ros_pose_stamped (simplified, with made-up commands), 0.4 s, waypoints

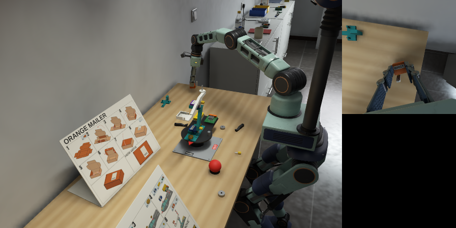R 636 -363 67, 13 6 -99, 41 -91 0, 39. Base. Camera -34 1289 865, 39 -77 -50, -90 -43 -4
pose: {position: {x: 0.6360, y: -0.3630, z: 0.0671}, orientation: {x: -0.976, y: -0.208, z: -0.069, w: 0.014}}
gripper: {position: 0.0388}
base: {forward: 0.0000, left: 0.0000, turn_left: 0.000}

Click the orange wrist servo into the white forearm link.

pose: {position: {x: 0.5891, y: -0.2250, z: 0.1277}, orientation: {x: -0.984, y: -0.163, z: -0.069, w: 0.012}}
gripper: {position: 0.0297}
